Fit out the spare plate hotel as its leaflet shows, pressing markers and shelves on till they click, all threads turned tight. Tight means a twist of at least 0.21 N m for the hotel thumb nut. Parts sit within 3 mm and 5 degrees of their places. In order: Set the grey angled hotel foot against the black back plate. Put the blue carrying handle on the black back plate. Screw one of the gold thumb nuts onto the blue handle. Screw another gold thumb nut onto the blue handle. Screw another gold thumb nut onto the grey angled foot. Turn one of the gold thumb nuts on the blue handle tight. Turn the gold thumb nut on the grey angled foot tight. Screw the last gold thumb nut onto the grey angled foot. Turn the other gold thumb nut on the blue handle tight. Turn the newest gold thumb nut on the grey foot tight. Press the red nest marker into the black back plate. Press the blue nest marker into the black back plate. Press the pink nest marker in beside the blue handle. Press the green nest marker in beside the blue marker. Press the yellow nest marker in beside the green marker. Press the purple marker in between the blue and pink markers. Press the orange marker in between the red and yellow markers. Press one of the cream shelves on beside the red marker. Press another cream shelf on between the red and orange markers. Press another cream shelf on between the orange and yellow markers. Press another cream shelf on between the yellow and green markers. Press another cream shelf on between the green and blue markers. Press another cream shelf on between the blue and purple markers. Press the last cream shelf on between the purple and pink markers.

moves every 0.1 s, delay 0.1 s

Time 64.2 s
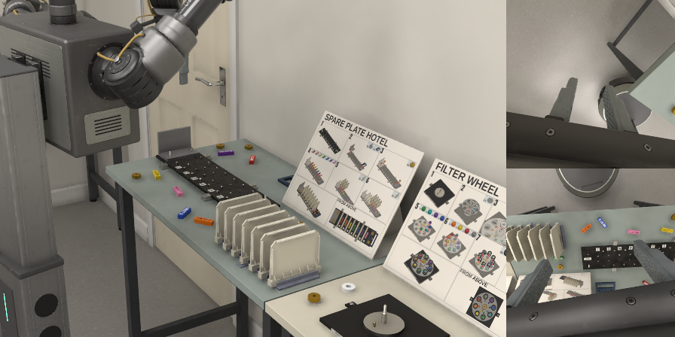C521 R445627744500600500429500571110e496544709 L349694887500600500585500448036e314602843

B500500583
B500500586
B500500588
R499499500 B500500588
B500500588
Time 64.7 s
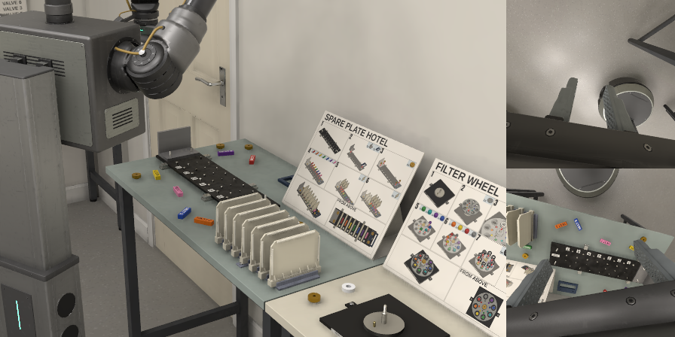C521 R427627761500600500411500546110e486544743 L292694868500600500597500476036e272602815

R500500499 B500500588
B500500588
B500500586
B500500584
B500500582
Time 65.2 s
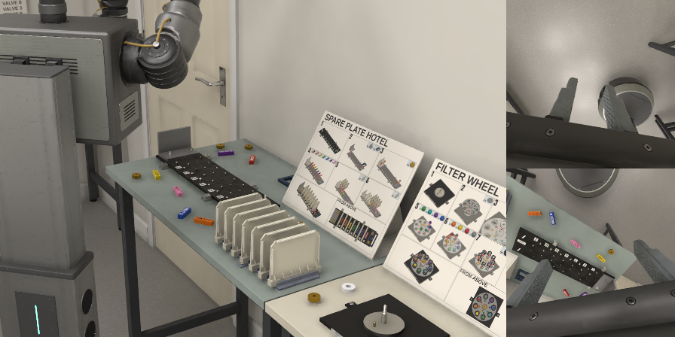C521 R407627771500600500402500519110e471544768 L248694836500600500600500505036e246602784

B500500579
B500500574
B500500570
B500500566
B500500561
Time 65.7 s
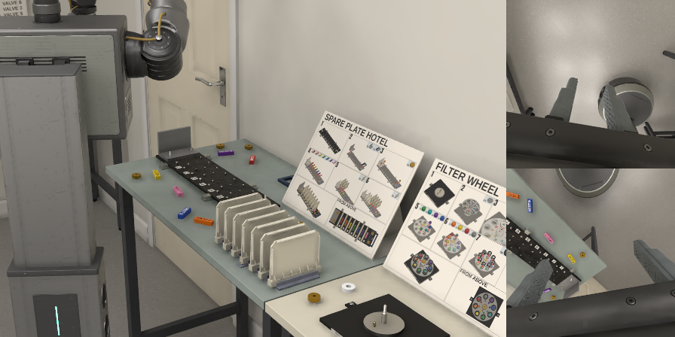C521 R384627775500600500401500489110e443544793 L213694790500600500594500534036e225602735

L501499501 B500500556
B500500550
B500500544
B500500538
L501500501 B500500531
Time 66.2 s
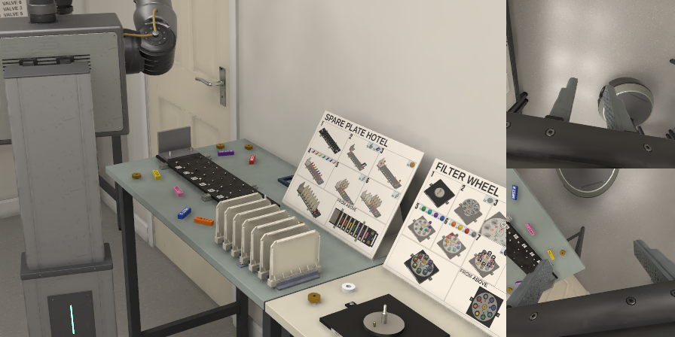C521 R370627774500600500404500472110e425544803 L199694759500600500587500550036e220602707

B500500524
R502500501 B500500517
L501499502 B500500510
B501500504
B509500500
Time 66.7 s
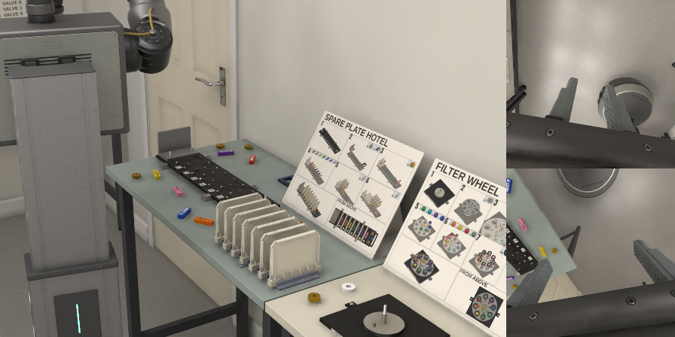C521 R365627773500600500406500466110e419544805 L196694749500600500584500555036e220602698

B521500499
B534500499
B545500500
B555500500
B561500500
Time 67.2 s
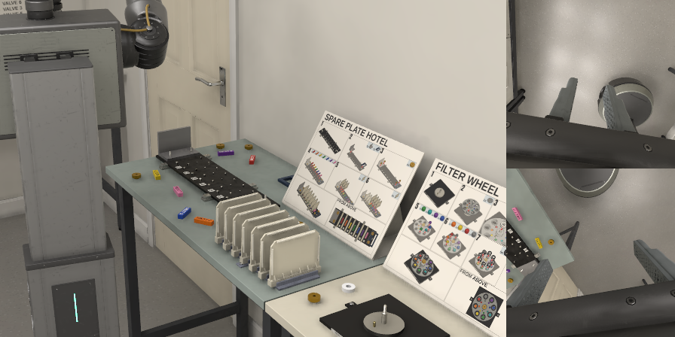C521 R359627791500600500406500466110e413544823 L189694767500600500584500555036e214602716

B564500500
B565500500
B563500500
B559500500
B550500500
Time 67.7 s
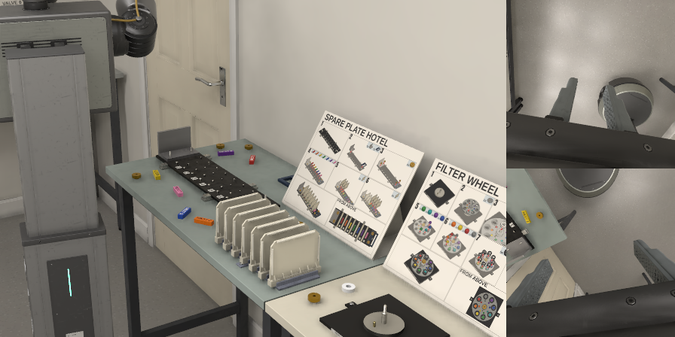C521 R349627820500600500406500466110e404544848 L179694796500600500584500555036e205602742

B540500500
B528500500
B515500500
B504500497
B499500490
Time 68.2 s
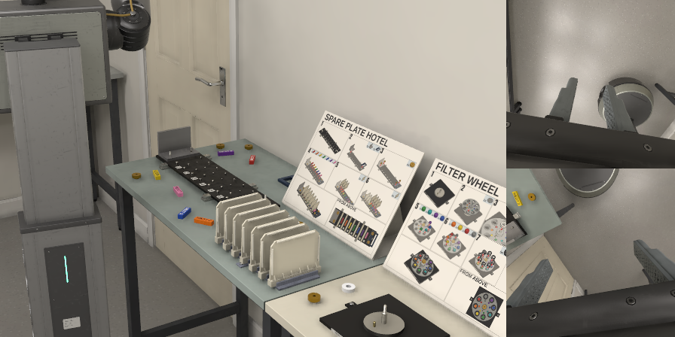C521 R344627835500600500406500467110e398544866 L174695811500600500584500555036e198602760

B499500480
B500500469
R501501504 L501500504 B500500459
L501500504 B500500450
L502499502 B500500442
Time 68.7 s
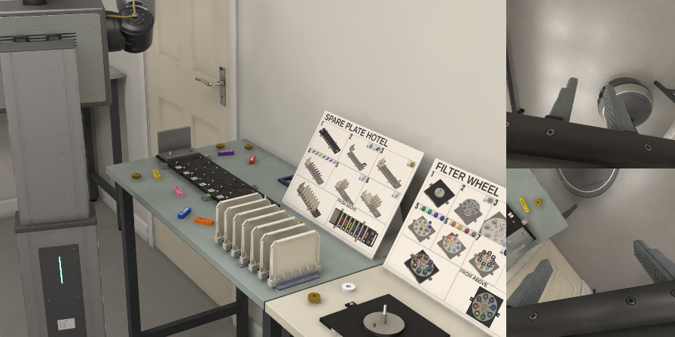C521 R353627836500600500402500478110e410544860 L182695833500600500590500544036e200602779

B500500435
R502499498 B500500429
L501500500 B500500423
B500500420
L501500502500501500500 B500500417
